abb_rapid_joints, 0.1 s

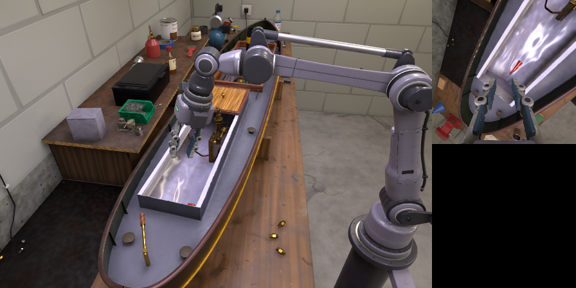R joints 0 17 84 2 73 61, 544 8 1141, 29 3 -96, -83 -48 -27, 32. Camera 361 567 1588, 14 -79 -59, -99 -17 0
MoveAbsJ [0.0,16.7,84.1,2.1,73.4,60.6], vmax, fine, tool0;
g_MoveTo 31.8;

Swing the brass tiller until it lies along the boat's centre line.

MoveAbsJ [-5.3,18.2,84.1,2.1,72.1,68.2], vmax, fine, tool0;
